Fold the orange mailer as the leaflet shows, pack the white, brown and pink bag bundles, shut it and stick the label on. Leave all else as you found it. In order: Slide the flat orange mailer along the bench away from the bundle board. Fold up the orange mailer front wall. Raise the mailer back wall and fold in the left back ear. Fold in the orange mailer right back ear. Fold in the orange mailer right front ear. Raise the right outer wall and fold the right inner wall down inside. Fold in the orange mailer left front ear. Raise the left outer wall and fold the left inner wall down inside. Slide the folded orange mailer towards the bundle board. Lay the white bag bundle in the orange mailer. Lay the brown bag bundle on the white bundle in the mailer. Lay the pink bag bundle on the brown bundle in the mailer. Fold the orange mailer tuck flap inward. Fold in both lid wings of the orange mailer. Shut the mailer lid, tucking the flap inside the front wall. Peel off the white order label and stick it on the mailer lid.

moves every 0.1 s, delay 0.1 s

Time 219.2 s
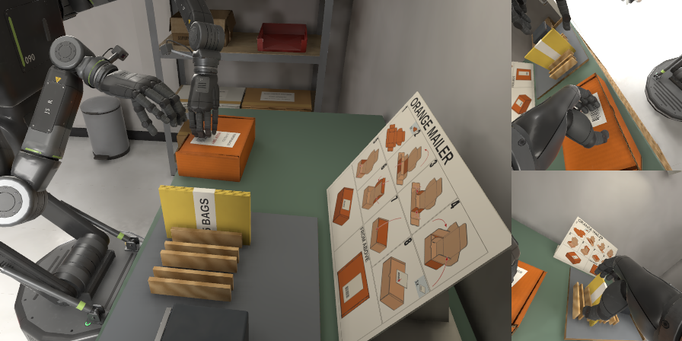C534 R454589421547586482580450468070t515504624i521589625m504589625r487590621l473592608e384615389 L463616471499597524507476597049t515486624i521422625m504422625r487420621l473418609e437530545

L500502502
L500493502i500493500
L500483502
L500476502i500501500m500499500
L500474510t500502500i500502500m500502499r500497500l500497500
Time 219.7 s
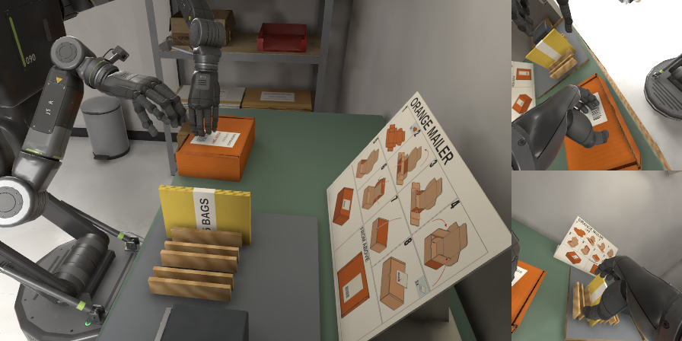C534 R454589421547587482581450468070t515504624i521589625m504589625r487590621l473592608e384615389 L464613472499597526508475596055t515486624i521416626m504415627r487420621l473418609e436528545

L502473525
L506472538t500505500i500498500m500498499r500495500l500497500
L508471547l500497500
L508471551t500505500i500496500m500497500r500496500l500496500
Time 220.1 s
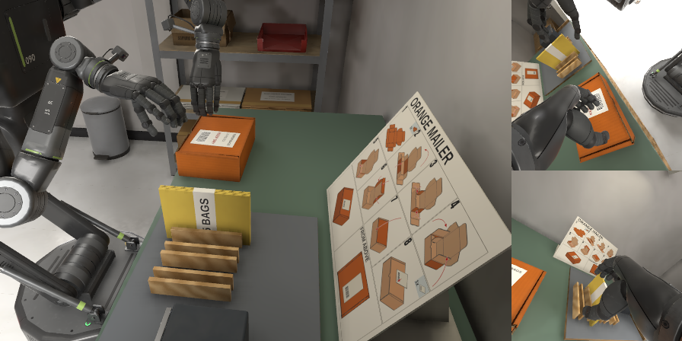C534 R454589421547587482581450468070t515504624i521589625m504589625r487590621l473592608e384615389 L465601481499597526507474596056t515488624i521417626m504417626r487417621l473415609e433522554

L508471551t500505500i500496500m500497500r500496500l500497500
L508471550i500496500m500496500r500496500l500497499
L509470550t500505500i500495500m500495500r500495500l500496499
L507477539
